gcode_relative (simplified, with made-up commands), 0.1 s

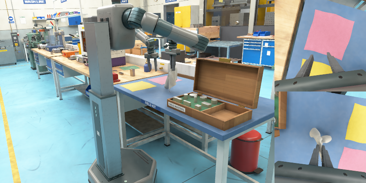R 469 -110 180, 0 0 -100, -1 100 0, 10. L 514 229 116, 12 2 -99, 41 -91 3, 55. Base. Camera -724 -1501 566, 50 82 -30, 85 -53 -5

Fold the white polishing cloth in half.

T1 G91 G1 X0.0 Y0.0 Z0.0 A0.0 B0.0 C0.0 S5.7
T2 G91 G1 X-0.9 Y-3.8 Z-2.8 A0.2 B-0.2 C-3.3 S55.4
